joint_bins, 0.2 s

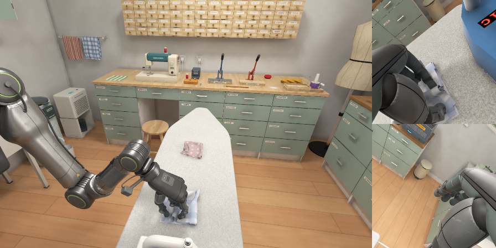R joints 121 7 35 13 -115 27, 709 44 1567, 0 0 -100, 100 0 0, 114, tips 18 -13 147, 25 124 148, 5 125 149, -15 125 145, -33 123 122. L joints 18 4 122 2 -102 5, 590 233 898, -1 0 -100, -100 2 1, 12, tips 19 -38 146, 19 -83 148, 8 -52 81, -11 -48 72, -25 -48 65. Torso joints 772. Camera 686 -169 1469, -11 87 -48, 99 14 1

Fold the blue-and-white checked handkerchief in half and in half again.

128 128 128 128 128 128 255 128 128 128 128 128 128 128 128 128 128 128 128 128 128 128 127 128 129 128 127 128 32 128 129 128 128 127 128 128 128 127 127 127 127 128 128 127 128
